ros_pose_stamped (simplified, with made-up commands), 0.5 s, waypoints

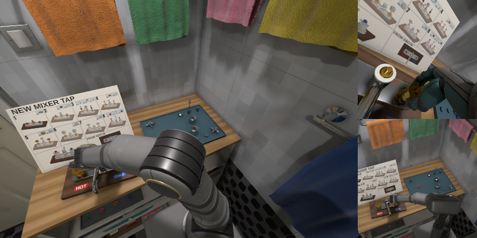R 425 223 73, 0 2 -100, 88 -47 -1, 32, tips 13 17 104, 21 61 106, 6 62 106. Base. Camera 13 123 624, 65 -32 -69, -45 -90 0
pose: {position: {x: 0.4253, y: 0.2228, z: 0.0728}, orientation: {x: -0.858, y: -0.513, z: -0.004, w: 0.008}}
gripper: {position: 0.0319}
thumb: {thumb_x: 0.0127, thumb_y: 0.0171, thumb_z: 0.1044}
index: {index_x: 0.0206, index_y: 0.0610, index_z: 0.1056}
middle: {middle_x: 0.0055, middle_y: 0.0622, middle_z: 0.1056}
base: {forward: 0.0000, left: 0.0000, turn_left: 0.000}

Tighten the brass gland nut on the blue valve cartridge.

pose: {position: {x: 0.4242, y: 0.2230, z: 0.0721}, orientation: {x: -0.956, y: -0.294, z: -0.001, w: 0.001}}
gripper: {position: 0.0169}
thumb: {thumb_x: 0.0152, thumb_y: 0.0410, thumb_z: 0.0972}
index: {index_x: 0.0190, index_y: 0.0477, index_z: 0.1022}
middle: {middle_x: 0.0049, middle_y: 0.0477, middle_z: 0.1011}
base: {forward: 0.0001, left: -0.0008, turn_left: 0.000}
